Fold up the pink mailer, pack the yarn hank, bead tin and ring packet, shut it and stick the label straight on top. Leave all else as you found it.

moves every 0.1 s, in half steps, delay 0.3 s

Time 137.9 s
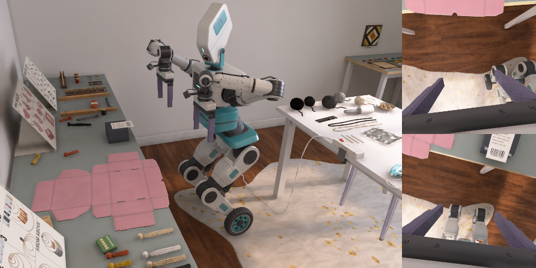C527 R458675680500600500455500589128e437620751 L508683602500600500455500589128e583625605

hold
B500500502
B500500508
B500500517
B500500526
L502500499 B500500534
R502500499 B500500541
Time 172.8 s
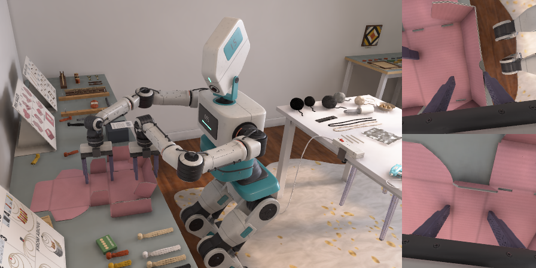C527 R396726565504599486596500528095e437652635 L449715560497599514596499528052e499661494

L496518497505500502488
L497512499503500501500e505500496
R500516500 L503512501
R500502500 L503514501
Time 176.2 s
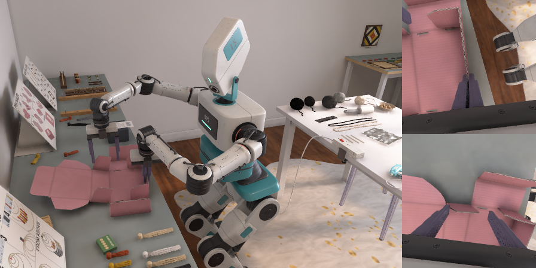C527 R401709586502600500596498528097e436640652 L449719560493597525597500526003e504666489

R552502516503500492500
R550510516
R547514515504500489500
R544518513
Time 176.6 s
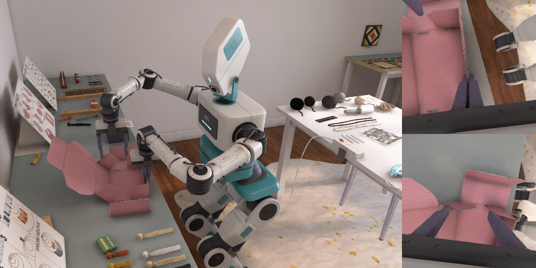C527 R411706589501600500596499528096e437636659 L449719560493597525597501526003e504666489

R536522512
R521528508501500497500
R506532504501500502500
R501530502500500500500
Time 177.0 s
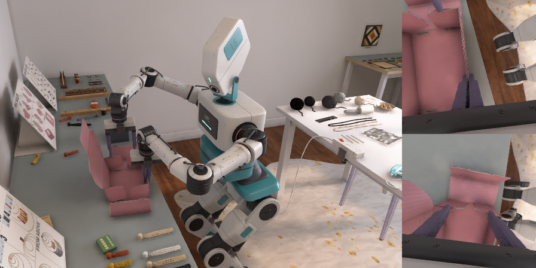C527 R420707591503600501596497528095e438635663 L449719560493597525597501526003e504666489

R499528503
hold
R497526504
L497504499500500500500
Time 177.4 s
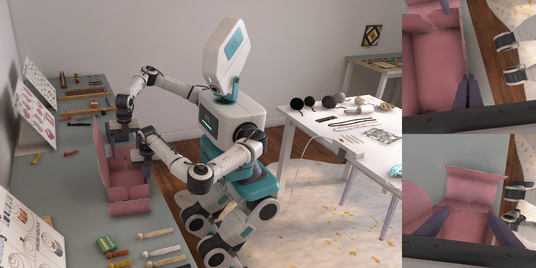C527 R421708591498600499596502528095e438635665 L449719560492597525597501526003e504666489

hold
hold
hold
L497502499500500500500
hold
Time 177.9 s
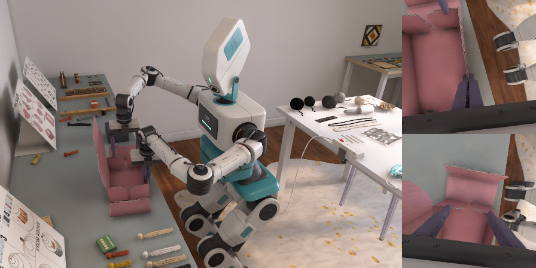C527 R421708591498600499596502528094e438635665 L449719560492597525597502525003e504666489

hold
hold
L497502499501500497520
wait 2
L498502501500498500500
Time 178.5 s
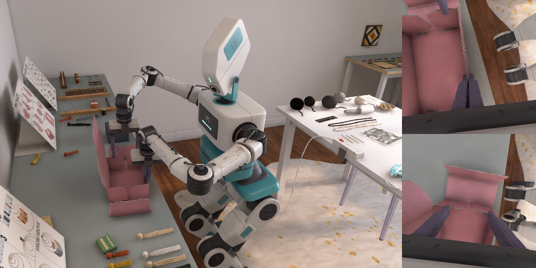C527 R421708591498600499596502528094e438635665 L449719560492597525597502525003e504666489

L498502501500498500513
L501474493500490496500
L506428484500484491508
L504414467498472492500
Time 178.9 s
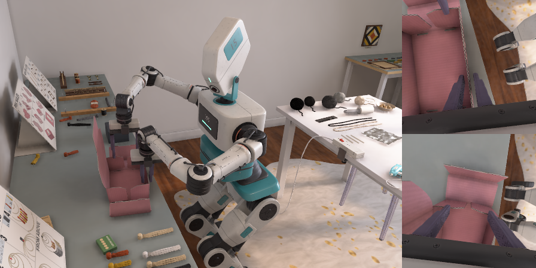C527 R421708591499600499596502528095e438635665 L449719560492597525597502525033e504666489

L498432444498456490504
L490458423499440489500
L483476408499428489500
L479490404499422489500e536482474
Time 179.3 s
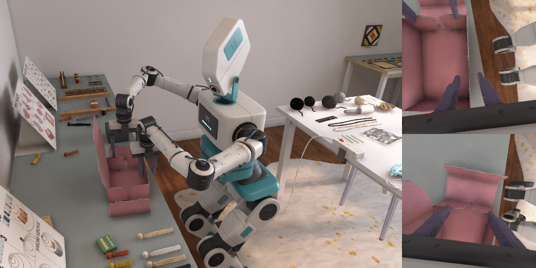C527 R421708591499600499596501528095e438635665 L450704554492597523591497542048e506657486

L477498405499420489500e534486478
L475502410503420492500e525490484
L474508413504420494503
L472514416505422496500
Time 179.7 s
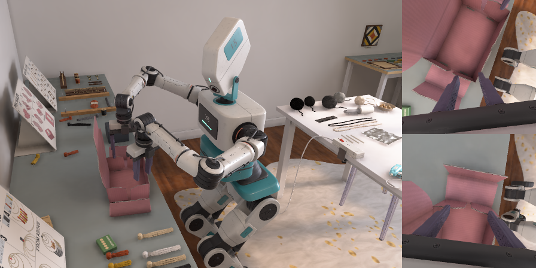C527 R421708591499600499596501528095e438635665 L447699534489598517554491584048e514654481

L472520421505426496493
L478542444503446496500
L485572478501474497460
L490566498500490500460
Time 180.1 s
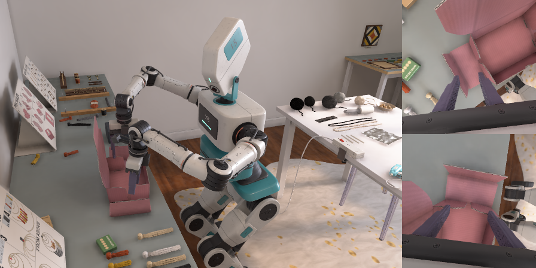C527 R421708591499600499596501528095e438635665 L441701515484598512495487599048e518654478

L496530502500498500460
L498506501500500500460
L498502501500500500476
hold
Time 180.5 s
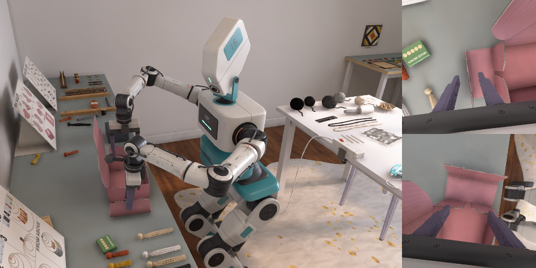C527 R421708591499600499596501528095e438635665 L439712510483598510475486596035e519659477

hold
L495490504493500499500
L493470510485500496500
L490456520477500493500e460458528
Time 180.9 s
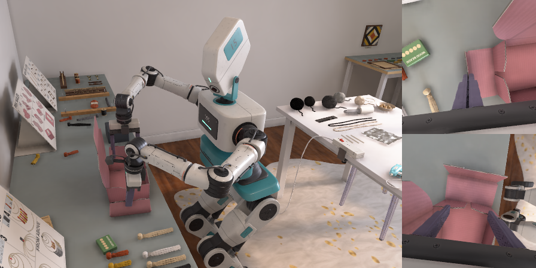C527 R421708591499600499596501528095e438635665 L439712511483598510476486596002e519659477

L488450532472500493500e450452539
L485450544472500493500e444452551
L483456552477500493500e445458557
L482464559482502495500e451454561
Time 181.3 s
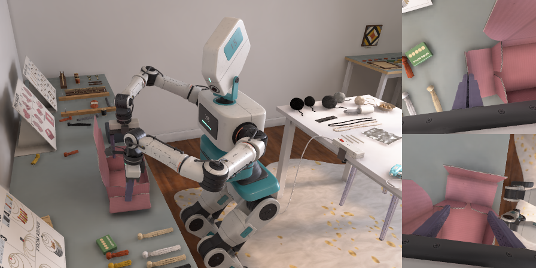C527 R421708592499600499596501528095e438635665 L438705514487599496475501597002e510651484

L482472559485502496500e458452562
L487492533488500497500e476464542
L498518492490500498500e497476512
L504538467488500497500e508494494
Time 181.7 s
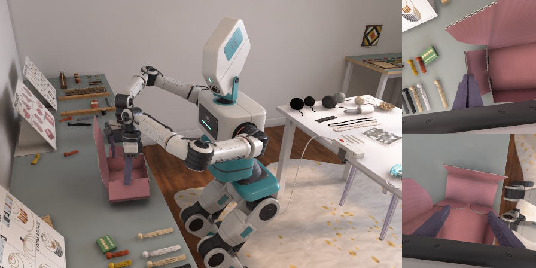C527 R421708591499600499596501528095e438635665 L435695524492597476476521595002e499640498

L505548464485500496538
L502538477488500497500
L499518489
L496506497
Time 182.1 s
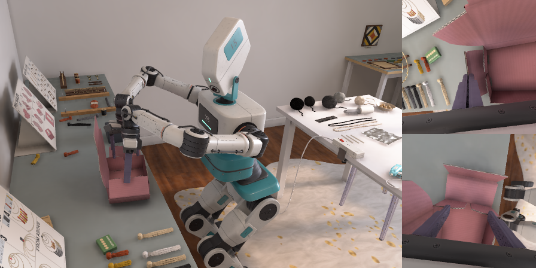C527 R421708591499600499596501528095e438635665 L436700521495593464477534591002e498639499

hold
hold
L497502499502500499540
L497498504520500506540
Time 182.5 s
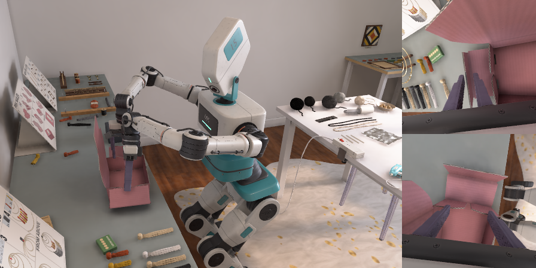C527 R421708591499600499596501528095e438635665 L436703520495592462477536590040e498639499

L495494509551500514540
L494492507550500512540
L495496503525500506500
hold
